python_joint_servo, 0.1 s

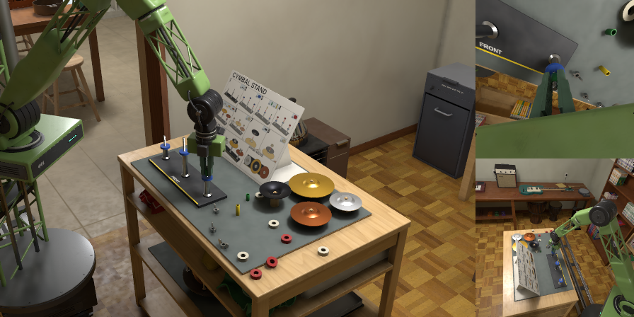R joints 3 37 112 0 31 -94, 789 -41 860, 0 0 -100, 100 2 0, 11. Torso joints 573. Base. Camera 1316 -1473 1805, -25 83 -50, 96 29 0
arm.servo_j([0.056, 0.652, 1.953, -0.003, 0.536, -1.643])
arm.gripper.move(0.011)
torso.move(0.573)
base.move(0.000, 0.000, 0.000)

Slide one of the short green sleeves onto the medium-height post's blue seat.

arm.servo_j([0.056, 0.656, 1.954, -0.003, 0.532, -1.643])
arm.gripper.move(0.021)
